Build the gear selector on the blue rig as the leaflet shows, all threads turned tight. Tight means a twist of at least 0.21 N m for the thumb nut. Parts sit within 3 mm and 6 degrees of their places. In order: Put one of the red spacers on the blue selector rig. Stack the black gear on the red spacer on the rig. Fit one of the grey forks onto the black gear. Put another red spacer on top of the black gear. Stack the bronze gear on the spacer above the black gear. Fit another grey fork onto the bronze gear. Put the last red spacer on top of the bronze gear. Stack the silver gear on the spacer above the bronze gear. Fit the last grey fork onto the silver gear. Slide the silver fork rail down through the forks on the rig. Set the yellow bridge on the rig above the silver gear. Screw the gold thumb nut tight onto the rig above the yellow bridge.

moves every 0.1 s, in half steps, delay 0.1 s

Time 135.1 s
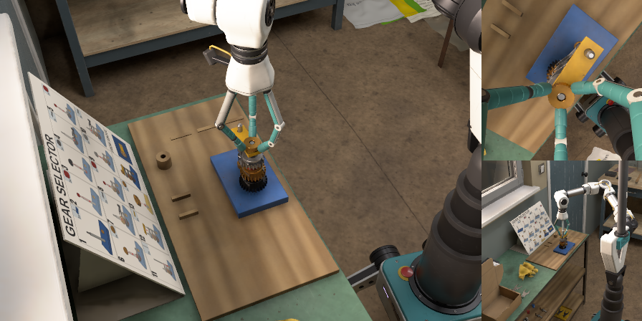C547 R502690434500600500594500535026t500480698i517509699m483509699e522611521

R504496499500642500500
R503496497500644500500
R503498497500644500500e512472495
R503498497500642500500
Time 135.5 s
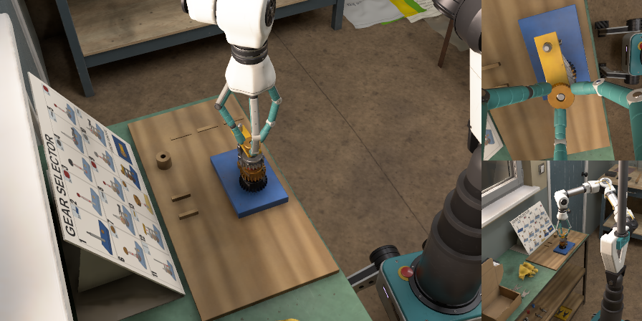C547 R502690434500600500588500452026t500480698i517509699m482508699e524607520

R504496499500642500500
R504496499500642500500
R502496499500634500500e514470491
R502496499500594500500i487493495m516492494
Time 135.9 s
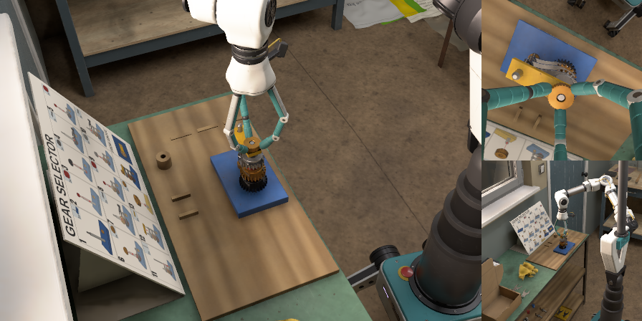C547 R502690434500600500521500402026t500480698i516510699m482508699e526601519

R502496499500550500500
hold
hold
R504496499
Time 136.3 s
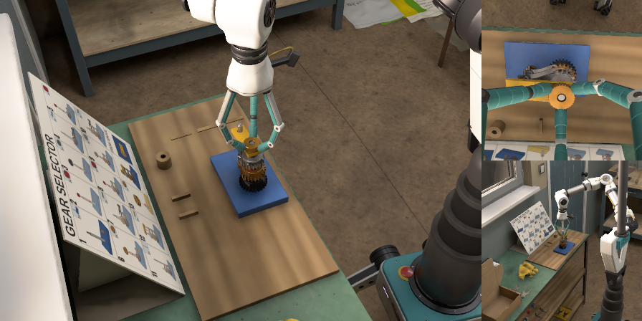C547 R502690434500600500490500401026t500480698i517509699m482509699e528598517

Rt500507498i489495496m511494496
Rt500502500i496498499m504498499
Rt500499500i501500500m499500500
Rt500499500i501501500m499500500
Rt500498500i502501500m499501500
Rt500498500i502501500m499501500
hold
Rt500500499
R502498499500492500500t500499500i502501500m499501500
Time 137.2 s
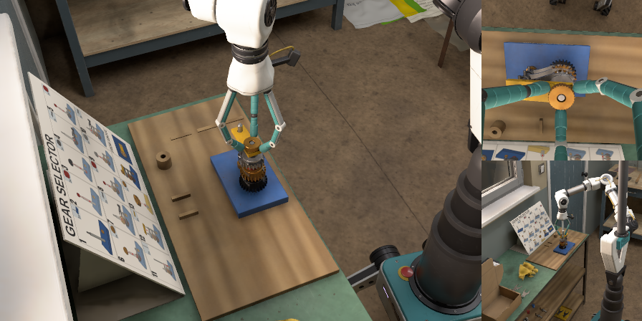C547 R502690434500600500490500401033t500477698i520511699m479511700e528598518

R502498499500452500500t500499501
R502498499500406500500t500498501m499502500
R503498497500374500500i501501500
R503500497501362502500
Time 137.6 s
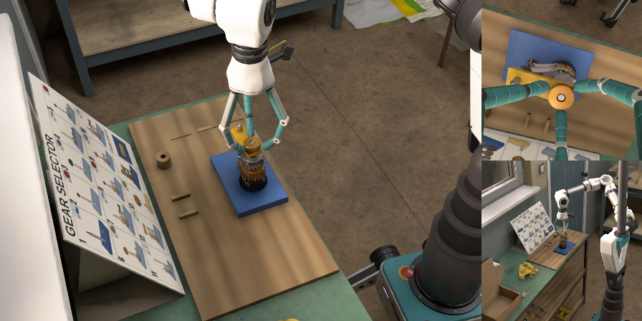C547 R502690434500600500524500403036t500476699i521512699m478512700e527600518

R503498497501358502500e488530507
R502498499501358502500
R502498499500358500500
R503498500500358500500
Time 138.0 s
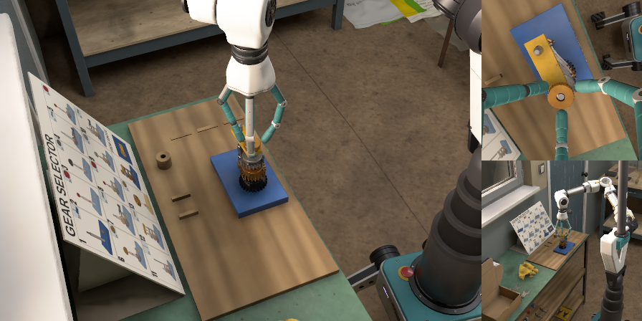C547 R502690434500600500583500445037t500475699i522513699m478513700e525605519

R504498499500358500500e489530506
R503498497500358500500
R503498497500358500500
R502498499500358500500e492524506
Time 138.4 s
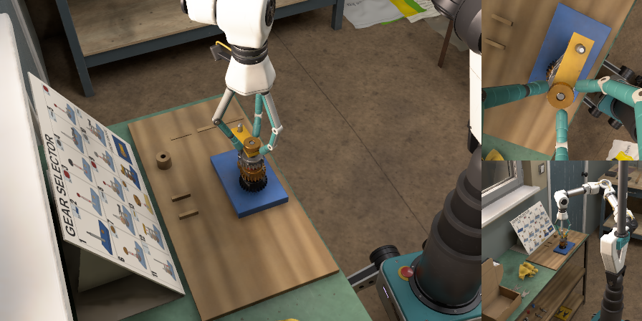C547 R502690434500600500593500537037t500475699i522513699m478513700e523611521

R502498499500358500500
R503496497500358500500
R503498497500358500500
R502498499498358501500e495522507
